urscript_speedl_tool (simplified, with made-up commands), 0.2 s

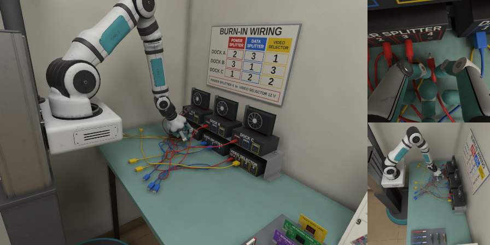R 35 478 1019, 48 83 27, -31 45 -84, 21, tips 0 -7 142, 17 3 141, 16 22 108, 12 -17 93, -25 -9 108. Base. Camera 1305, 2 36 93, 100 -6 0

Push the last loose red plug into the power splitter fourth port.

speedl(in_tool([0.010, -0.020, 0.054, 0.00, 0.00, 0.00]), a=5)
rq_move(227)
set_thumb([0.000, 0.000, 0.000])
set_index([0.000, 0.000, 0.000])
set_middle([0.000, 0.000, 0.000])
set_ring([0.000, 0.000, 0.000])
set_little([0.000, 0.000, 0.000])
set_base([0.000, 0.000, 0.00])
